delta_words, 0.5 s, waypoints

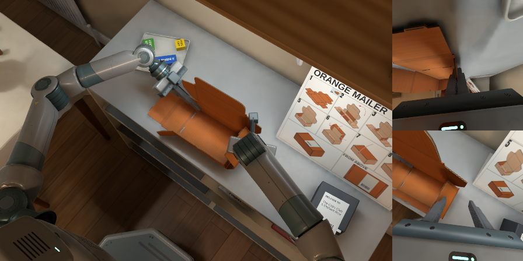R 73 1153 420, 9 93 36, 96 1 -27, 70. L -104 1238 615, 66 58 -48, 59 0 81, 2. Base. Camera 1263, -8 92 39, 100 9 0

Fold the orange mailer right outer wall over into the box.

R left 48 down 34 away 40 tipnear 1 cw 13 tipright 2 open 1 L up 1 tipaway 0 close 2 B500500500
